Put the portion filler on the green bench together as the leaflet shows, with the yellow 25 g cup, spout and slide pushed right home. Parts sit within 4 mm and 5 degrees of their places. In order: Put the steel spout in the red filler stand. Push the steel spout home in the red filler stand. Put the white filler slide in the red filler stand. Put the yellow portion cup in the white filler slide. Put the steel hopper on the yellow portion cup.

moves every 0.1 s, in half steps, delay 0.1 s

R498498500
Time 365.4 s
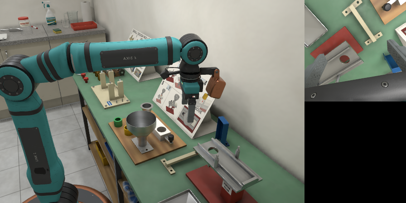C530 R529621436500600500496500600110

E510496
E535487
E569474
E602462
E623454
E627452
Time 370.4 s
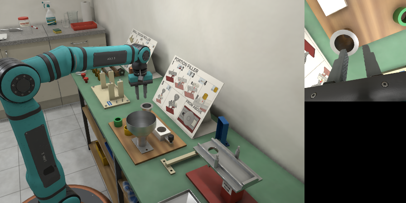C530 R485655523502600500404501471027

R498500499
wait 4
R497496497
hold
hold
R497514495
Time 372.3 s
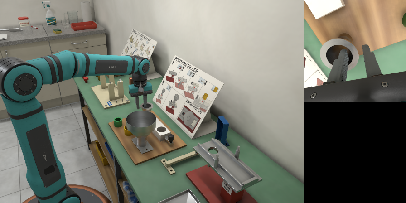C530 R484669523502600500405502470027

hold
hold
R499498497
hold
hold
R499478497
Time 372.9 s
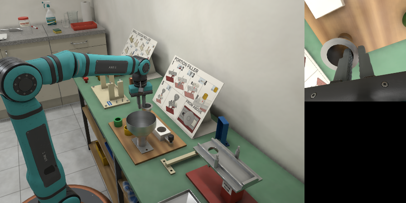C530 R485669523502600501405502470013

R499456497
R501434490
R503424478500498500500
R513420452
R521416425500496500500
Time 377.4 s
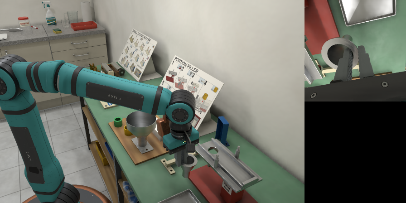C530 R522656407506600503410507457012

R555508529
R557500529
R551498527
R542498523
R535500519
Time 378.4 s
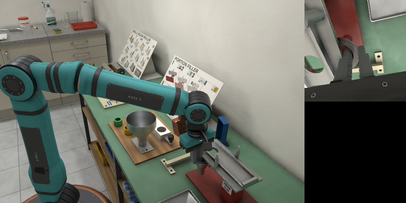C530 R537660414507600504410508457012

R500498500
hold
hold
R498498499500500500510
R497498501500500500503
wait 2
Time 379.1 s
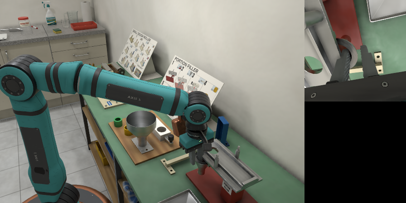C530 R537660414507600504410508457015

hold
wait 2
R497480501
R496464500501500498500
R495454497503500493500
R493456497507500486500
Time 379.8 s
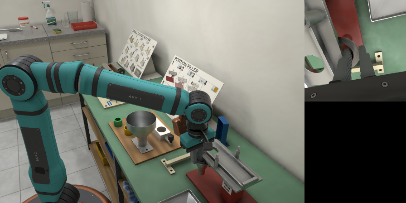C530 R537658414507600504410508457015

R489468495512500475500
R487478494517500464500
R486484493521500457500
R486486493523500453500
R491490496522500450500
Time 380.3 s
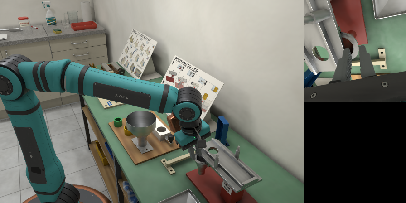C530 R536652413523597512413526458015

R498492499522500450540
R510498507522500451540
R521502512524500451540
R527506513522500455540
R529510514518500462533
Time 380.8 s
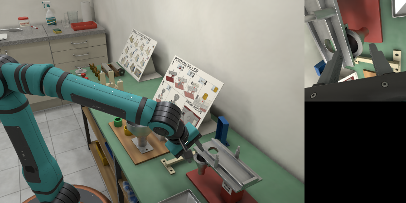C530 R536652414552582526427558464057

R527514513514502471500
R527518513510502480500
R532518518507500486500
R540514519
R548508525
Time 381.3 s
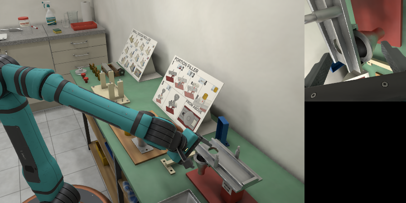C530 R542655416566568533439574471090

R553502528
R551498527
R546498524
R535498519
R526496515
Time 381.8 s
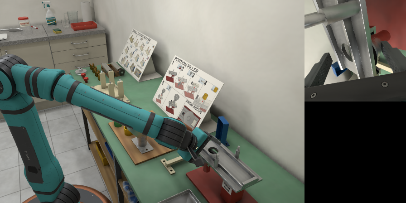C530 R552656421567566533440575471090

R516496508
hold
hold
R499498502
hold
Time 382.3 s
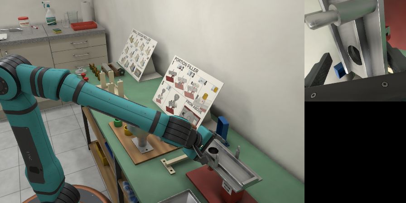C530 R555656423567566533441575471090

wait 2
R478488491
R456478481
R425464472498500499500
R399452469496502503500
R375442484490500506500
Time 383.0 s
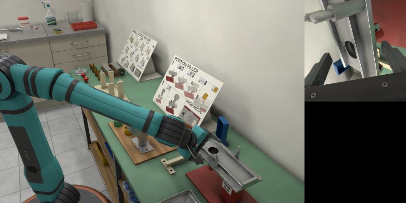C530 R549653420567566533441575471090

R356436503485500513500
R344432530479500516500
R343432552474502520480
R359440570470502522500
R377448582469502524500
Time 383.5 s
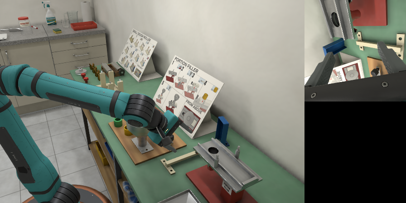C530 R522641423562575525435566463070

R400456590468504523500
R423466594471504522500
R442472596473504521500
R455478599474504519500
R468484605475504517500
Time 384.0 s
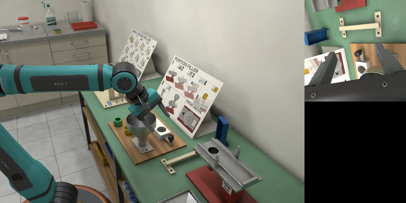C530 R505634440550586508425548454070

R477488608475506517500
R485492614477506518500
R494496623476506520500
R498498635473506521500
R501500651470508522500
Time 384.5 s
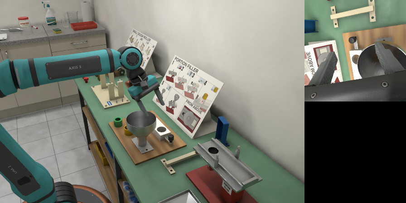C530 R501632461539591491419530450070

R503502664467510524500
R503512665468512523500
R503530655469512521500
R501558630474510517500
R499590596482508513500
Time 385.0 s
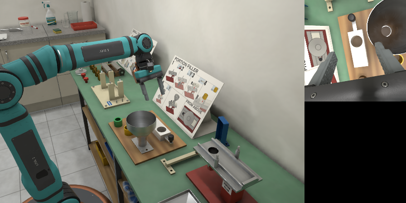C530 R502635490525592470413508452070

R498620563488504509500
R498640533
R498634512
R498612504
R498576499
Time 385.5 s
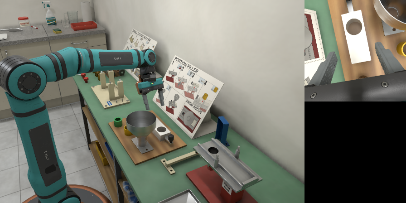C530 R502658500519590462411500454070

R498542499
R498518499
hold
hold
hold
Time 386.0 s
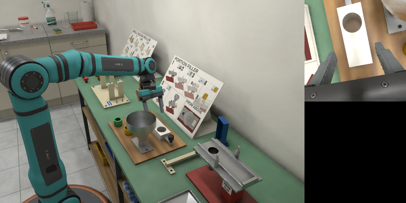C530 R502665500519591462411500454070

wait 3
R497496496
hold
hold
R500510491
R503524486
R507542479
R509550473
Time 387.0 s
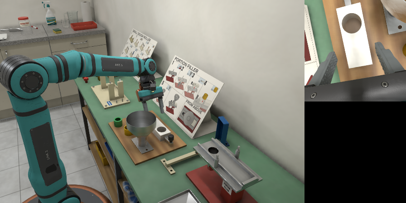C530 R502667500519591462411500454070

R509554473
R509552473
R507546477
R507538481
R505524487
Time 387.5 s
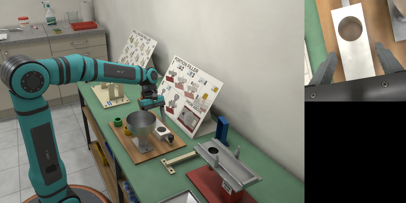C530 R504677495519591462411500454070

hold
hold
hold
R498498499500502500460
R498498499500502500460
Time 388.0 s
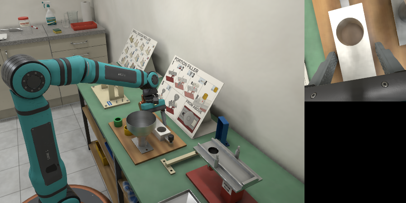C530 R505680494519591462411500454070

R498498499500502500460
R498498499501500498490
R498498499500500500490
R498498499500500500490
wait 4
R495478506
R491458513
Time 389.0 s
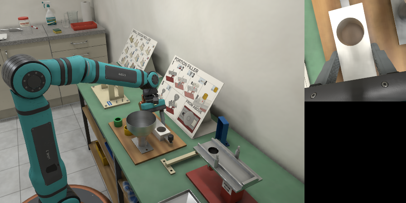C530 R505680494519591462411500455056

R488440519501502498500
R489436512501506498500
R499442493500518500500
R514450467500536500500
R533454436500558500500
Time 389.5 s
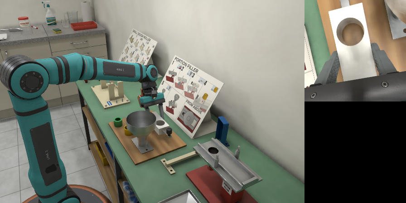C530 R503671496518591462410500457056

R545452413498576499500
R551448397498588499500
R555444389498594500500
R557444387498596500500
R558444386498598500500
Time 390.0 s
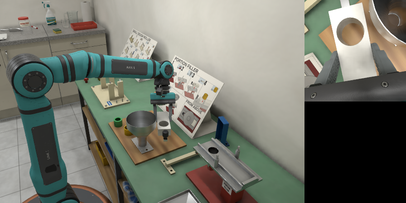C530 R511663481499591458400500503056

R559444387498598500500
R558444389498598501500
R560444390498598501500
R560444392497598499500
R562444392497598500500
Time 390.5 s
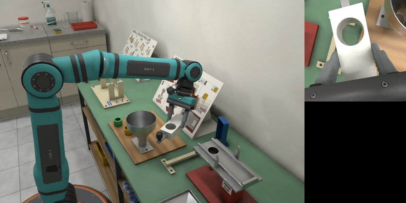C530 R523653460473591468423499563056

R563444395497598500500
R565444394500598500500
R565444394500598500500
R567444395500598500500
R566444396500598500500
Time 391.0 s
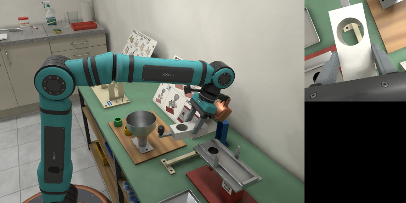C530 R536643440459591491478500598056

R569446398500598502500
R569446397500598500500
R571446396498598502500
R571446395498596501500
R571450398500594500500
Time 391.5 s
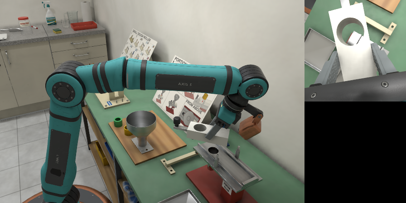C530 R549633421462591518543500590056

R570456402500590500500
R560476416500580500500
R548498433500564500500
R529530457500542500500
R516552477
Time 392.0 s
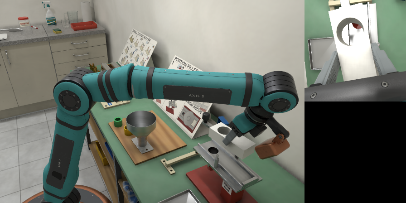C530 R562626402478591536585500552056

R505564491
R501562498
R499542502
R497522501
hold
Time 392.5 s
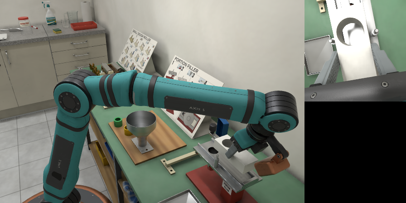C530 R564637399481590538590500544056

hold
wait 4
R497496505
hold
hold
hold
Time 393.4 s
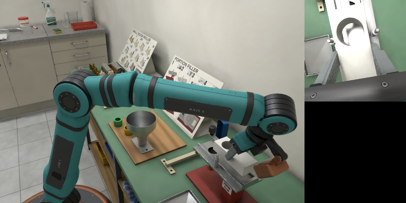C530 R564639400481591538590500544056

hold
R499512502
R499528502498502499500
R499540502
R497540501
R498532499
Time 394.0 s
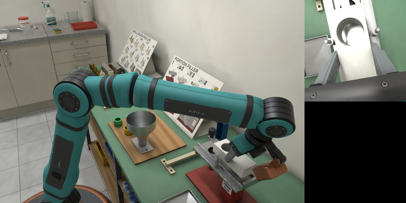C530 R565642400482591538590500543056

R499526497
R503516495
R503508493
hold
R500498496500500500500
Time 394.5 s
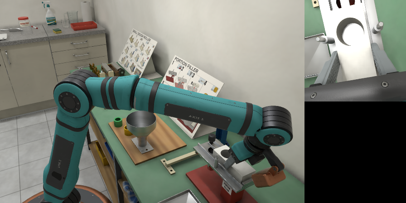C530 R565648399482591537590500543056

R498496499
hold
hold
R497498501498500499510
hold
hold
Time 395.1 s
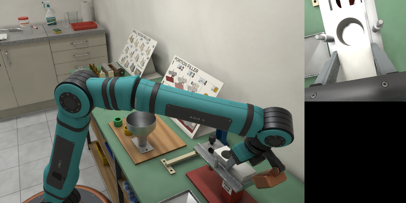C530 R565648398482591538590500543065

R499498502
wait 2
R499474502
R496452503
R496424503
R493410505500498500500
